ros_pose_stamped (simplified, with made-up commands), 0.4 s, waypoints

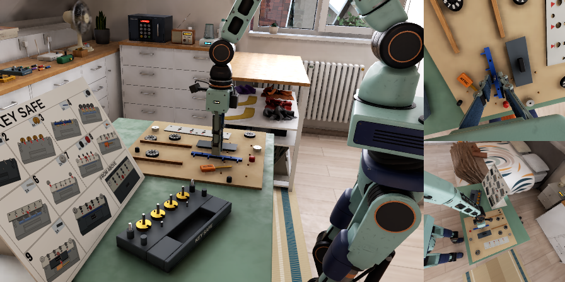R 450 98 45, 0 -1 -100, 18 -98 1, 20. Base. Camera 120 995 476, 33 -86 -40, -92 -38 5
pose: {position: {x: 0.4500, y: 0.0976, z: 0.0453}, orientation: {x: 0.996, y: 0.090, z: -0.002, w: 0.003}}
gripper: {position: 0.0196}
base: {forward: 0.0000, left: 0.0000, turn_left: 0.000}

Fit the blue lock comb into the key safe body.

pose: {position: {x: 0.4498, y: 0.0977, z: 0.0405}, orientation: {x: 0.996, y: 0.088, z: -0.002, w: 0.003}}
base: {forward: 0.0004, left: -0.0004, turn_left: 0.000}
